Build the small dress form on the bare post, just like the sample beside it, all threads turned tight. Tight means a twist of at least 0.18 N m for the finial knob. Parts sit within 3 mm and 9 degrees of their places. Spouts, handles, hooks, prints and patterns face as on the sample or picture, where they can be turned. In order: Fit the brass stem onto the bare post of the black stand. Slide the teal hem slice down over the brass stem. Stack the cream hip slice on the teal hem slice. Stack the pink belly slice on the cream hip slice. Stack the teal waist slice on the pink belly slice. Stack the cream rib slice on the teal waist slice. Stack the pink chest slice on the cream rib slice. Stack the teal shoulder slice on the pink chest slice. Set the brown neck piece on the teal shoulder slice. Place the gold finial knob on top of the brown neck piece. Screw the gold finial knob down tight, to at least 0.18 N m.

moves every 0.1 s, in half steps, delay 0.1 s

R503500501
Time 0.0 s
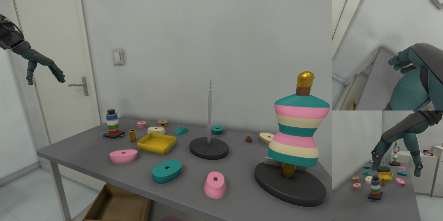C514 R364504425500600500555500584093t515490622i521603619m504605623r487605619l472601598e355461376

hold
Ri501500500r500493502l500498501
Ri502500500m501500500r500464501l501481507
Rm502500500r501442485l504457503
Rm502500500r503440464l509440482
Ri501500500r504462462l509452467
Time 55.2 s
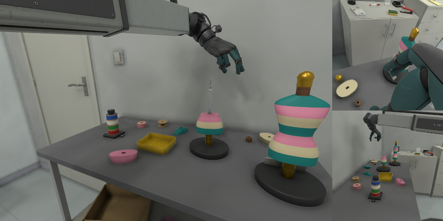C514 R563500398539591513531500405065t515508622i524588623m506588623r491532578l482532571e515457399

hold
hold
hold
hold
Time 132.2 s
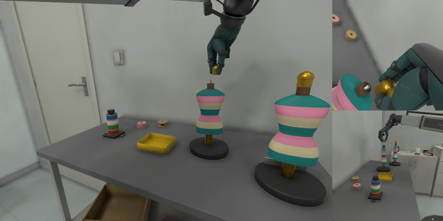C514 R542500382501600499486501599017t515527622i523559622m505561623r492528564l483530556e528452341

R498500501
R486502500498500501500
R476504499
R476510499
R483514499
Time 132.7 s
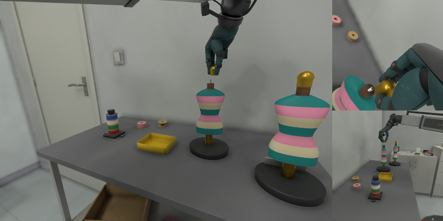C514 R538500382500600499486501599017t515527622i523559622m505561623r492528564l483530556e525453341

hold
R498502501
hold
hold
R501506502
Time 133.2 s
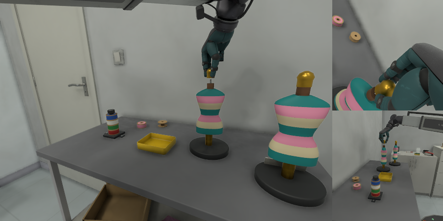C514 R537502382500600498486502599017t515527622i523559622m505561623r492528564l483530556e524454341

R501512502499502498500
R500516500
R500518500
R500514500
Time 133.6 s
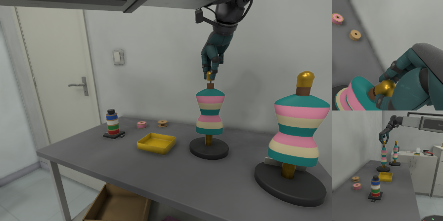C514 R537505382501600498487502599017t515527622i523559622m505561623r492528564l483530556e523457341

hold
hold
R501502502500514500500
R501502502500536500500
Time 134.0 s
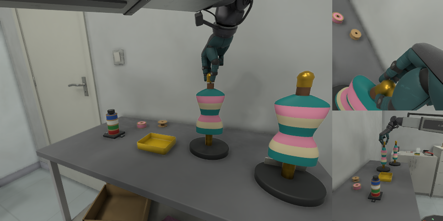C514 R537506382501600498491502600017t514527622i523559622m505561623r492528564l483530556e522457341

R504502502500570500500
R504502502500600500500
R506502501500616500500
R506502501502620499500
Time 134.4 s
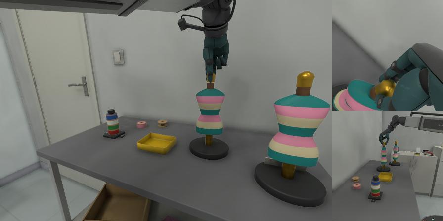C514 R537506382499600497551503586017t514528622i523559622m505561623r492528564l483530556e508457341

R504502500502620499500
R504502500501620497500
R506502498499620498500
R505502497499620498500
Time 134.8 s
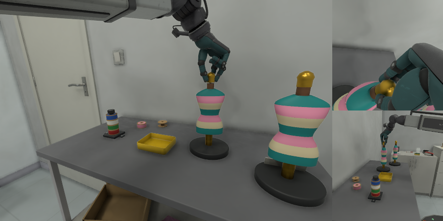C514 R538506382498600499598503518017t514528622i523559622m505561623r492528564l483530556e496457355

R504502495500620500500
R504502495500620500500
R502502496498620501500
R501502494498616501500
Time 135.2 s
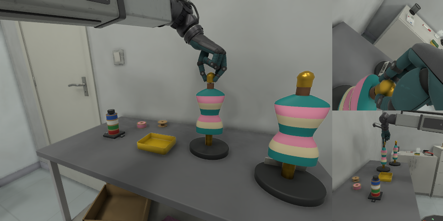C514 R538506381498600502578503437017t515527622i523559622m505560623r492528564l483530556e501457374

R501502497498592501500t503521492i499493498
R501500497498564501500
R501500497498534501500
hold
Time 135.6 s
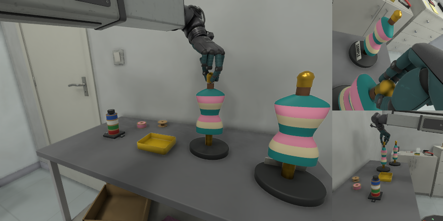C514 R538506380499600502539502408017t515527622i523559622m505560623r492528564l483530556e509457384

hold
R502502499498502501500t502516495i499495499m500493497
R502502499500504500500t500506499i500498500m500498499r500500499
R502502499500500500500t500499500i500501500m500501500r500500501
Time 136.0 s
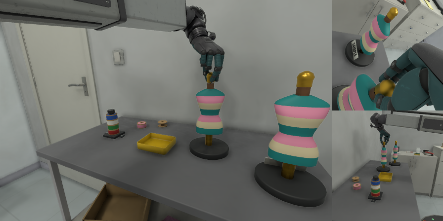C514 R538506380499600501537502407018t515527622i524559622m505561623r492528564l483530556e510457384

R502502499500492500500r499500500
R501502502500478500500i500501500m500501500r500500499
R501500502501462502500t500500499i500501500m500501500r500500499
R504500502505434511500t500498500i500503500m500503500
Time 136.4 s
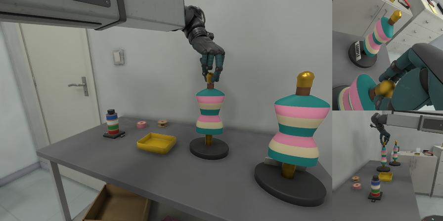C514 R538506380498600501550502413021t516525622i524561622m505562623r492528565l483530557e507457382

R504498502507408519500t499494500i500509500m500509500r500500503l500500502
R505496504506392525500t499494500i500510500m500510500l500501508
R505496504503388527500t499497500i500508500m501507500r499502507l500500507
R504498507497388525500t500501500i500504500m501503500r499501506l499501509
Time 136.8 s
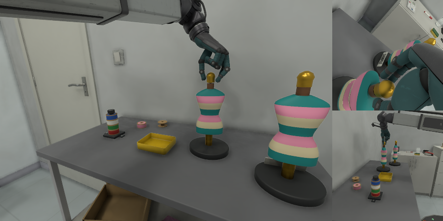C514 R538505381481598497593517467037t515519622i524570623m506572623r492529570l483531562e505454369

R503498508493386523500t500503500i500502500
R502496511489386524500r500501503l500501505
R499496510485386521500r500501503l501501503
R497498511480386517500r500501503
